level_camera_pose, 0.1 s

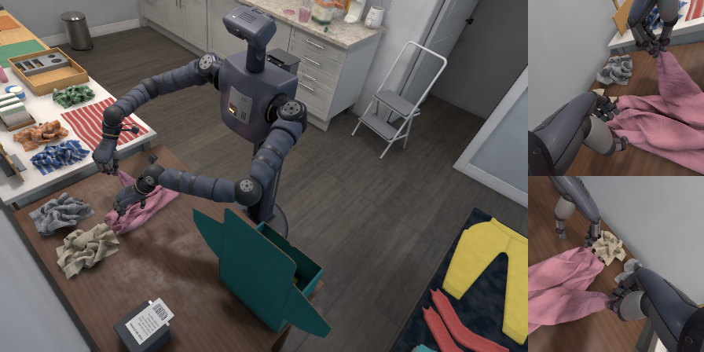R -498 940 890, 6 100 -2, -33 0 -94, 0, tips 16 39 124, 21 54 126, 2 50 124, -12 47 122, -28 49 110. L -384 963 741, -1 100 7, 99 0 13, 44, tips 15 -17 124, 21 -77 125, 4 -76 125, -13 -77 122, -28 -79 109. Base. Camera 1057, 8 71 70, 99 -11 0
R376735472506600498467500406000t500500500i500500500m500500500r500500500l500500500 L404741435499600507599500513044t500500500i500500500m500500500r500500500l500500500 B500500500

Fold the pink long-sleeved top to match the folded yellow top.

R377734468506600498475500403000t505541476i498473486m502490494 L413739438500600507599500511044i500501500l499500500
